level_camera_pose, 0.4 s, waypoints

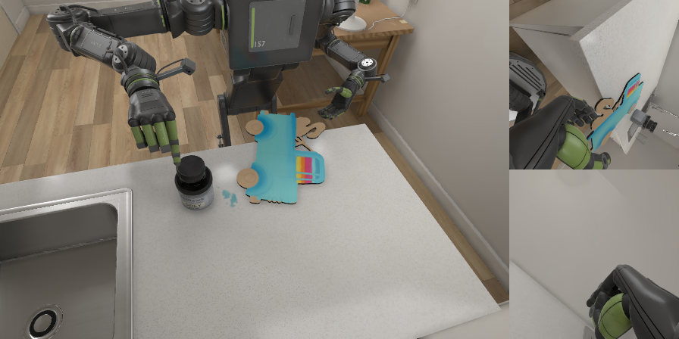R -132 405 339, 25 76 -59, 33 -65 -69, 0, tips 21 44 80, 17 48 125, 6 44 75, -10 40 66, -22 39 60. L 274 609 780, -87 -23 -44, -1 -88 47, 59, tips 15 -10 124, 21 -84 125, 4 -84 125, -12 -85 122, -27 -87 109. Camera 662, 3 78 62, 100 -4 0
R467601335525576441533435431000t500500500i500500500m500500500r500500500l500500500 L568652445413477456499412547059t500500500i500500500m500500500r500500500l500500500

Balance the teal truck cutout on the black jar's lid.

R447591330515574435518433428000r501499501l500499500 L560663447427469440510407536059l500501500
